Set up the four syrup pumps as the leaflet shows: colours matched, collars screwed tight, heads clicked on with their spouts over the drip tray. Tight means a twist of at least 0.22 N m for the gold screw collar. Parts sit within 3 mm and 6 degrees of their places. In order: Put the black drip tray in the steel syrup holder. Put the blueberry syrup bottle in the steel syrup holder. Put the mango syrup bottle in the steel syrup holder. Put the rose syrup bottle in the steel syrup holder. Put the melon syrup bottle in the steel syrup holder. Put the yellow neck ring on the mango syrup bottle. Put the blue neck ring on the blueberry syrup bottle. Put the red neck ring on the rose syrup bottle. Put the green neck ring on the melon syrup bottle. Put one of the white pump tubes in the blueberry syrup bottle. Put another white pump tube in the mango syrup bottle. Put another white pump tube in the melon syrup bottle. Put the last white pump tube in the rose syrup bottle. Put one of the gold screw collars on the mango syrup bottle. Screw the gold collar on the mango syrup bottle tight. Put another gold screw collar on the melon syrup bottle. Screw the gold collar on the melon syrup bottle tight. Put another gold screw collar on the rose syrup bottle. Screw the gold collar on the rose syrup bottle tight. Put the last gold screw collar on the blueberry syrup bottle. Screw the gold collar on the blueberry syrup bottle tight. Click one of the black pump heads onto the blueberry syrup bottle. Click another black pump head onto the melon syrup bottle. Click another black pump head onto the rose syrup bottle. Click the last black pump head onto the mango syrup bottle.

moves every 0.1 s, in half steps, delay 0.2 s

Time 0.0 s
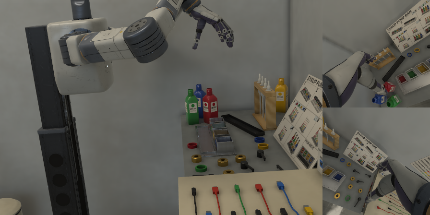C515 R542535572500600500600500496096t515488623i521606624m504606625r487607622l472604602e489521502 L553541676500600500400500504096t515512623i521394624m504394625r487393622l472396602e490537736

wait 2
R500504507506500501500
R498508515512500504500
R496512528520502509500e502510499
R494514539529504513500e502512499
R491516550539504518500e499514498
R485516559547506523500e498520497
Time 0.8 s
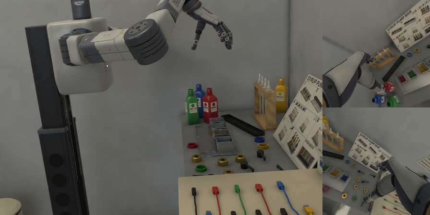C515 R541537577495599511600505496096t515488623i521606624m504606625r487607622l472604602e489522502 L553541676500600500400500504096t515512623i521394624m504394625r487393622l472396602e490537736

R484512564555510527500e500526500
R480504574562514535500e502528499
R479496577570518544500e501538502
R480480578576524554500e497538499
R484466573581528562500e496540498 Le498498501
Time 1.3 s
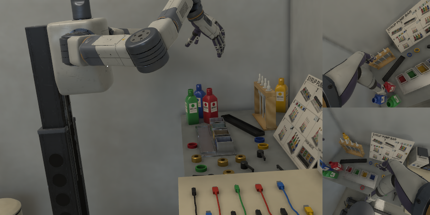C515 R536539596476579556595532495096t515488623i521606624m504606625r487607622l472604602e489527502 L553541676500600500400500504096t515512623i521394624m504394625r487393622l472396602e490537736

R492450564585532572500e494540499
R506440551589534586500e491552496
R525426532590534595500e489548497
R539426513590534607500e491546501
R553430495589532612500e488546500
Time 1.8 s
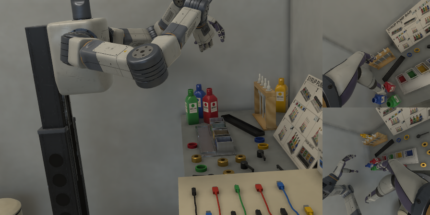C515 R535524614472499596557580518096t515488623i521606624m504606625r487607622l472604602e489538502 L553541676500600500400500504096t515512623i521394624m504394625r487393622l472396602e490537736

R567440482587526618500e490544504
R574458471585520617500e492538505
R578474463582516616500e493532504
R583484451581516615500e490526499
R581494440577518608500
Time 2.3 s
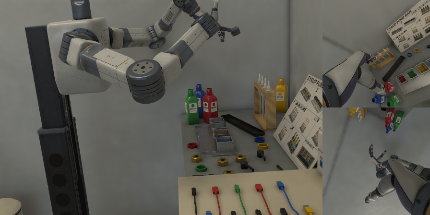C515 R550507611529435570489570570096t515488623i521606624m504606625r487607622l472604602e487549503 L553541676500600500400500504096t515512623i521394624m504394625r487393622l472396602e490537736

R578500428573522603500
R566506421566524595500
R554516417562526588500
R539530419556526583500e486478481
R526544425552526580500
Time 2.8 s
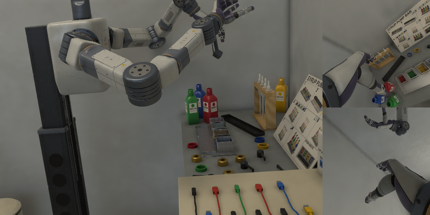C515 R574506593593467519475485596096t515488623i521606624m504606625r487607622l472604602e484550501 L553541676500600500400500504096t515512623i521394624m504394625r487393622l472396602e490537736

R513556430550528580500
R499564437547530579500
R483570447542528575500e485478483
R470570452536528569500e481480481
R461570456532530567500e482482483
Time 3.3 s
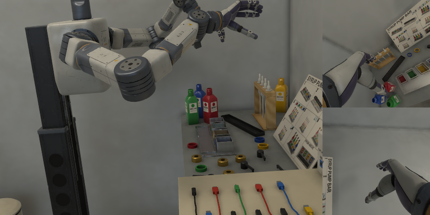C515 R579523571590544494534441573096t515488623i521606624m504606625r487607622l472604602e480545496 L553541676500600500400500504096t515512623i521394624m504394625r487393622l472396602e490537736

R453568459527530563500e483484485
R449566459524528561500e484482486
R451564455520528558500e481486484
R450560451518528555500e483484487
R456552448514526548500
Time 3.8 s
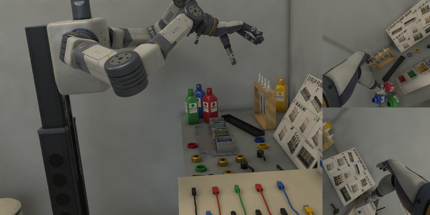C515 R566544560548587494580459543096t515488623i521606624m504606625r487607622l472604602e475540491 L553541676500600500400500504096t515512623i521394624m504394625r487393622l472396602e490537736

R461546449510524543500
R466538453509522537500
R471530461507518531500
R477522470505514523500
R485514479502510515500
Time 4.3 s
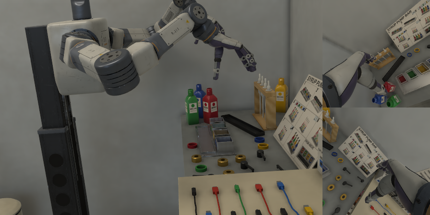C515 R553557547510600498598491520096t515488623i521606624m504606625r487607622l472604602e469538488 L553541676500600500400500504096t515512623i521394624m504394625r487393622l472396602e490537736

R491508489
R498502497499502503500
R500500500501500502500
hold
hold
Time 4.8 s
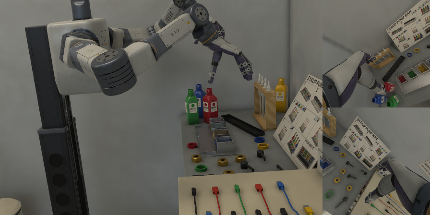C515 R550559543500600500599500513096t515488623i521606624m504606625r487607622l472604602e468538487 L553541676500600500400500504096t515512623i521394624m504394625r487393622l472396602e490537736

B500498500
B500489500
B500475500
B500463500
B500459500
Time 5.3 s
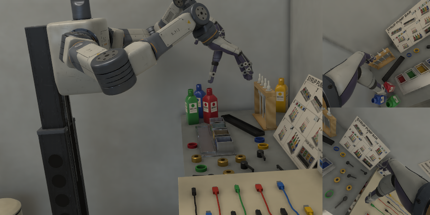C515 R550559541500600500599500514096t515488623i521606624m504606625r487607622l472604602e468538485 L553541674500600499400500504096t515512623i521394624m504394625r487393622l472396602e490537734

B500469500
B500485500
hold
hold
hold
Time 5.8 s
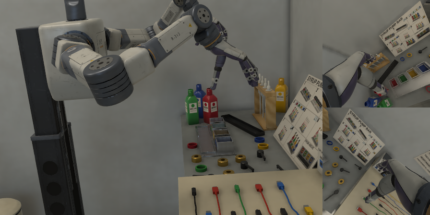C515 R549560523500600501599500513096t515488623i521606624m504606625r487607622l472604602e467538468 L552541655500600501400500504096t515512623i521394624m504394625r487393622l472396602e490537718

hold
hold
hold
hold
hold
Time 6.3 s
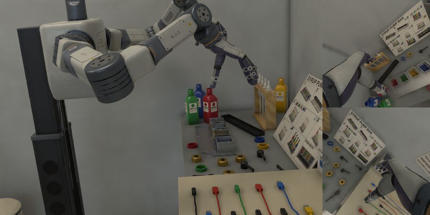C515 R549559525500600500599500514096t515488623i521606624m504606625r487607622l472604602e467538469 L552541657500600500400500504096t515512623i521394624m504394625r487393622l472396602e489537719

hold
hold
hold
Li498500500m500512501r500507501l500501501
Li496500500m500543488r500533498l501518507
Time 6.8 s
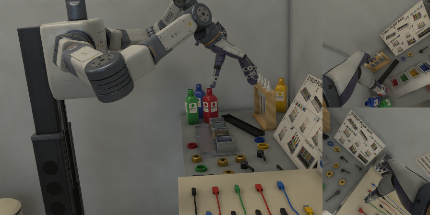C515 R549559525500600500599500514096t515488623i521606624m504606625r487607622l472604602e467538469 L552541658500600500400500504096t515512623i521394624m504394625r487393622l472396602e489537718

Li495500500m501559464r501561474l505549500
Lm502545454r502555453l507563474
Li498500500m502520465r500531451l505544454
Lr501508469l501517459
Lm501502493l500500479
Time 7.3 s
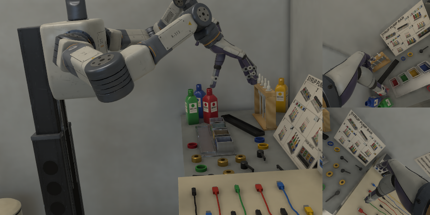C515 R549559526500600500599500514096t515488623i521606624m504606625r487607622l472604602e467538469 L552541658500600500400500504072t515512623i516396624m505454586r488457587l478455592e489537718

Lm500501495r501500495l501500496
L505514504500498500500t500490501i500510501l501500497
L515540509500496500500t500488501i500511501
L527568516500492500500t500492501
L536588520500490500500t500495500i500504500
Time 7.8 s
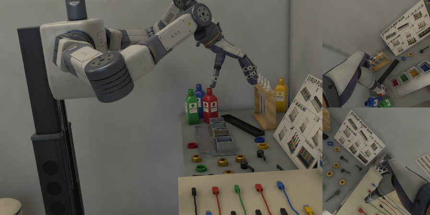C515 R549559525500600500599500514096t515488623i521606624m504606625r487607622l472604602e467538469 L553543658500600500400500503063t515507624i516401625m506457574r490460566l479462561e489537719

L541600524500490500500t500492501i500509501
L542606526500488500500t500497500i500502500
L539606525500488500500
L540604522499488498500
L541604524501488497500e491532496
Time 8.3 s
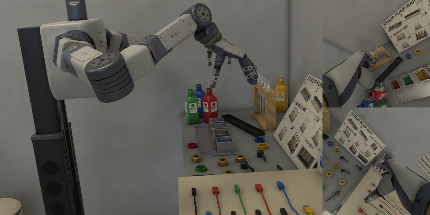C515 R549559526500600500599500514096t515488623i521606624m504606625r487607622l472604602e467538469 L562568664499600500400499494048t515497625i516410625m506457574r490460566l479461559e485547720

L542604526502488499500
L541602524500488500500
L541606524499488498500
L541604524501488497500
L541606524502488499500
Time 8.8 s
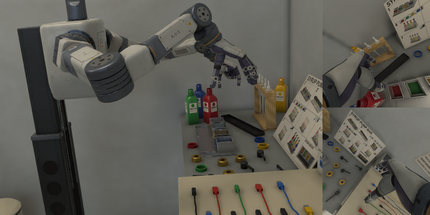C515 R549559525500600500599500514096t515488623i521606624m504606625r487607622l472604602e467538469 L573595670499600500401499483051t515498624i516408625m506457574r490460566l479461559e484556718

L541606524500486500500e513534468
L540604522499486498500e516532464
L536598520501488497500
L527586514501492497500
L517560508
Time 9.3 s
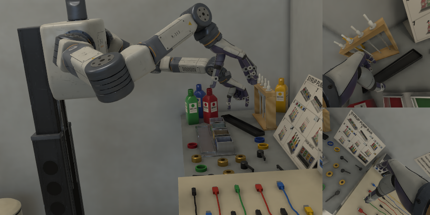C515 R550559526500600500599500514096t515488623i521606624m504606625r487607622l472604602e467538469 L584622677499600500404499472051t515499624i516408625m506457574r490460566l479461559e486566710

L507530503500498500500
hold
L500498500
hold
hold
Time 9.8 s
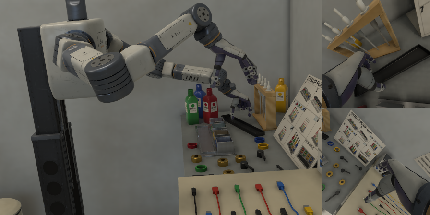C515 R549559526500600500599500514096t515488623i521606624m504606625r487607622l472604602e467538469 L586633678499600500405499469051t515499624i516408625m506457574r490460566l479461559e488570705

hold
L503498501
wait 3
L498524497501500497500t500489500i500513500
L495546496t500488500i500514500
L495552496t500489500i500513500
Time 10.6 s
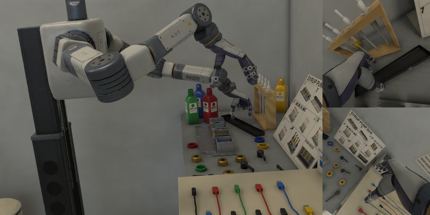C515 R549559525500600500599500514096t515488623i521606624m504606625r487607622l472604602e467538469 L587633679500600500405500469051t515499624i516408625m506457574r490460566l479461559e488570704

L499540498500498500500t500490500i500512500
L500522500t500491500i500510500
L498508501t500502500i499500500
L498504501t501492499i501509499m500500499r500500499l500499499
Lt501480496i502520495m500500497r500500497l501499498
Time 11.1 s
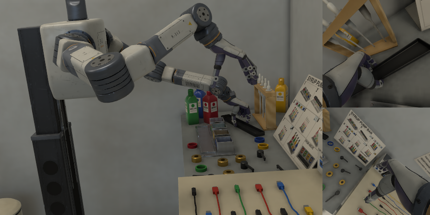C515 R550559526500600500599500514096t515488623i521606624m504606625r487607622l472604602e467538469 L586642678501600500405501469030t515486625i515424625m506457574r490460566l479461559e488574701

Lt502472494i503527493l501500497
Lm500500497r500500497l501500497
Lt502470493i504529492m500500497r500500497
Lm500500497l500500498
Lm500500497r500500497l500500498
Lm500500497l500500498
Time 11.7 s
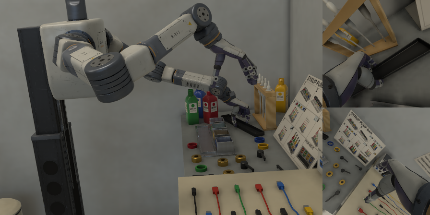C515 R549559525500600500599500514096t515488623i521606624m504606625r487607622l472604602e467538469 L586643678501600500405501469028t515484624i515426625m506457570r491460562l479461556e488574701

Lm500500497r499500497l500499498
hold
L500498500m500500497r500499498l500499498
L500474500500502500500
L500444500500504500500e500474523
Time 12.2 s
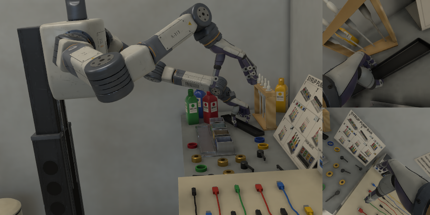C515 R549559525500600500599500514096t515488623i521606624m504606625r487607622l472604602e467538469 L586642678501600500405501468028t515484624i516426625m506457565r490460558l479460553e488574701

L503410501500506500500m500498499r499499499l500499499e501462532
L500392500500506500500e502458534
L498386497500508500500e501458532
L495388489498510501500r500498499e504458526
L490392473498510501500e506462517
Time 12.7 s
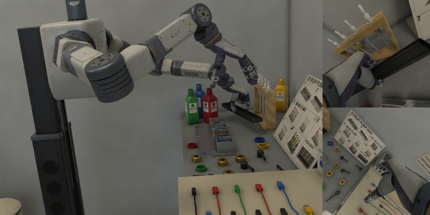C515 R549559526500600500599500514096t515488623i521606624m504606625r487607622l472604602e467538469 L586623678501600501404501472029t515484624i516426625m506455563r490458556l478459551e487568707

L484398456500510500500
L474426431500510500500
L464456412499510503500
L452478400499510503500
L441492405500508500500
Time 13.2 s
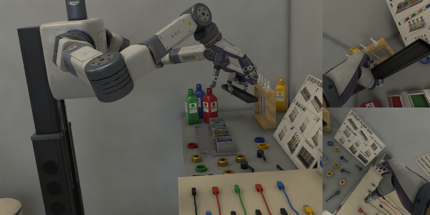C515 R549559526500600500599500514096t515488623i521606624m504606625r487607622l472604602e467538469 L581599666501600500402501481029t515484624i516426625m506455563r490457556l478459551e489560711

L426500419500508500500e498510497
L411500437500508500500
L401502458500508500500
L393510472499510503500
L400532482499510503500
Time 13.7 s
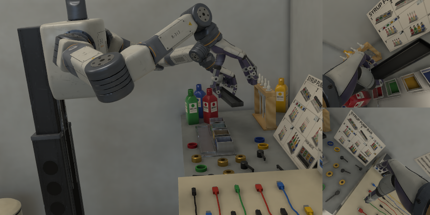C515 R550559525500600500599500514096t515488623i521606624m504606625r487607622l472604602e467538469 L563598645502600500401502489029t515484624i516426625m506455563r490457556l478459551e489562709

L413558488499510503500
L436584492501510502500e459522521
L459602495500510500500e464524513
L480612498498510501500
L493610500498508501500
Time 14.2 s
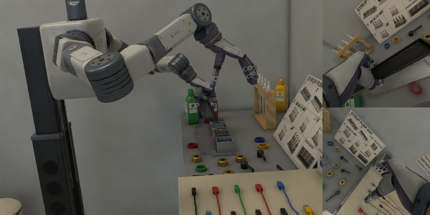C515 R549559526500600500599500514096t515488623i521606624m504606625r487607622l472604602e467538469 L541611641501600500400501498029t515484624i516426625m506455563r490457556l478459551e479567715

L497592499500506500500
L499570498500506500500
L500538500
Lt504470492
hold
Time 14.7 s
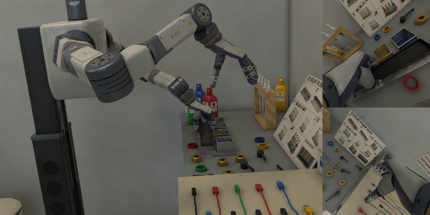C515 R549559526500600500599500514096t515488623i521606624m504606625r487607622l472604602e467538469 L539635641500600500400500504029t515484624i516426625m506455563r490457556l478459551e473575714

hold
L500500500501496490500
L500504500501492483500
L496508500500494481500
L496510500500498481500
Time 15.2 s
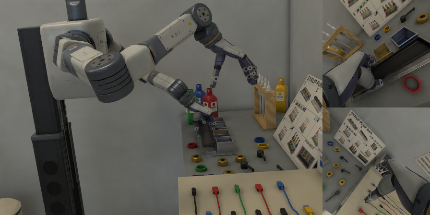C515 R550559526500600500599500514096t515488623i521606624m504606625r487607622l472604602e467538469 L539636641503600500400503503029t516484624i516425626m506455563r490457556l478459551e472576714

L496514500502500487500t502471493
L497514499
L497510499
L496504498
L493502497499500503500e506496501
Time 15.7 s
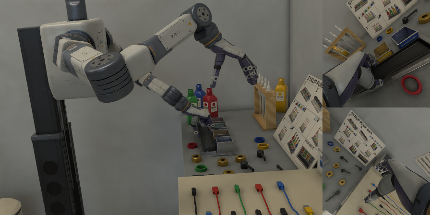C515 R549559526500600500599500514096t515488623i521606624m504606625r487607622l472604602e467538469 L539639641515599501401515501029t516484624i516425626m506455563r490457556l478459551e468580714

L494504499499500506500
L500504500499500510500
L504506500499498517500
L506508501499498517500
L506506501500500514500
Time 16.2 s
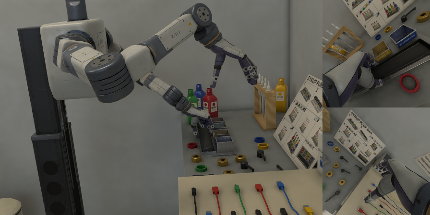C515 R550559525500600500599500514096t515488623i521606624m504606625r487607622l472604602e467538469 L538640641512599500401512501029t515484624i516425626m506455563r490457556l478459551e469579714

L504506502
L503504501499500503500
L501504502
hold
hold
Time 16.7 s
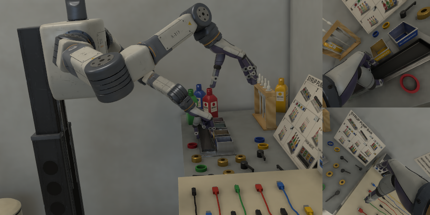C515 R549559525500600500599500514096t515488623i521606624m504606625r487607622l472604602e467538469 L538641641501600500400501501029t515484624i516425626m506455563r490457556l478459551e472578713

L500500500
hold
hold
hold
L500500500
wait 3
Lt503479496i502521495
L501502502t501494499i500506499
L501504502t500501500i500499500
Lt500503500i500496500
Lt500505500i500495500m500500501
Li500494500m500501505r500501502l500501501
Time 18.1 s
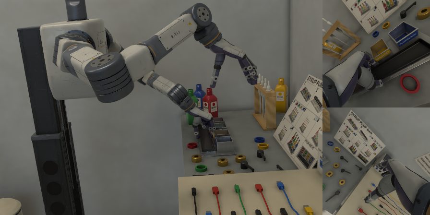C515 R549559525500600500599500514096t515488623i521606624m504606625r487607622l472604602e467538469 L539641641501600500400501501031t515485624i516424626m506455563r490457556l478459551e472578713

Lt500502500i499497500m500500506r500502506l501502505
Lt500499500m500501504r500502504l500501504
Lm500500509r500502507l501501506
L504498500m500500509r500501505
Lt500499500m500499509l501501504
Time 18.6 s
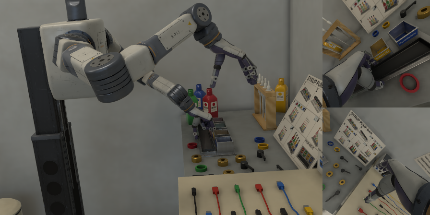C515 R549559526500600500599500514096t515488623i521606624m504606625r487607622l472604602e467538469 L538641641501600500400501501037t515490624i515418626m506456567r490459560l478460554e471578713

L507496500m499497507r500500502l500500502
L508490502m499497505
L508474502m499497505r500500501
L510456501m500496505
L507444500m500497503
